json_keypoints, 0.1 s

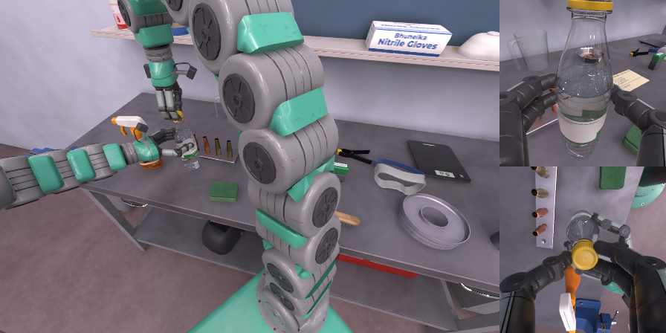R 563 -188 275, 0 0 -100, -78 63 0, 21, tips 0 -19 144, 12 19 146, -12 19 145. L 562 -185 175, 7 -98 -21, -100 -7 0, 52, tips 0 36 145, 12 -34 146, -12 -34 146. Camera 15 -48 592, 56 -41 -72, -60 -80 0
{"right": {"points": [563.5, -188.0, 394.6, 579.1, -201.2, 274.6, 547.5, -175.5, 274.6], "thumb": [0.0, -18.9, 144.4], "index": [11.5, 19.5, 145.7], "middle": [-11.5, 18.6, 145.4]}, "left": {"points": [554.2, -67.8, 199.4, 526.1, -187.4, 174.5, 598.3, -182.5, 174.7], "thumb": [0.0, 35.5, 144.9], "index": [11.5, -34.0, 146.3], "middle": [-11.5, -34.0, 146.5]}}

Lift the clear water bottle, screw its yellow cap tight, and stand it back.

{"right": {"points": [563.5, -188.1, 393.6, 571.9, -198.1, 273.6, 554.6, -178.6, 273.6], "thumb": [0.0, 10.9, 129.8], "index": [11.5, -7.3, 133.7], "middle": [-11.5, -6.7, 133.9]}, "left": {"points": [554.0, -67.2, 200.9, 533.5, -186.3, 176.1, 590.7, -182.4, 176.3], "thumb": [0.0, 3.0, 134.3], "index": [11.5, -7.9, 139.3], "middle": [-11.5, -7.9, 139.5]}}
